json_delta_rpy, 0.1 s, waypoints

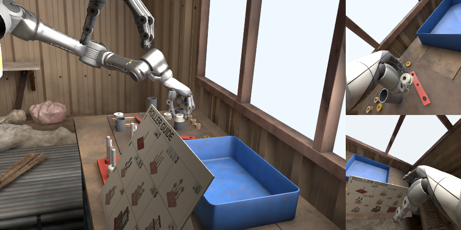R 596 -372 470, 0 0 -100, 100 -6 0, 104, tips 9 -10 133, 25 112 135, 7 113 135, -11 113 131. L 743 228 106, 1 0 -100, -100 7 -1, 28, tips 15 -27 134, 26 -71 135, 6 -71 135, -11 -45 62. Base. Camera 715 -1088 569, 0 94 -33, 100 1 4

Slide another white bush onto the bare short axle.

{"right": {"position": {"x": 0.3, "y": 0.1, "z": 0.0}, "rotation": {"roll": -0.1, "pitch": 0.0, "yaw": 0.8}}, "left": {"position": {"x": -69.2, "y": -60.9, "z": 20.0}, "rotation": {"roll": -0.3, "pitch": 0.5, "yaw": -3.2}, "grip": 0.13, "thumb": {"thumb_x": 0.9, "thumb_y": -10.5, "thumb_z": -2.2}, "index": {"index_x": -0.9, "index_y": 4.9, "index_z": -1.1}, "middle": {"middle_x": 0.0, "middle_y": 7.0, "middle_z": -2.0}, "ring": {"ring_x": 0.0, "ring_y": -2.3, "ring_z": -1.8}}, "base": {"forward": -0.1, "left": 0.1, "turn_left": 0.0}}
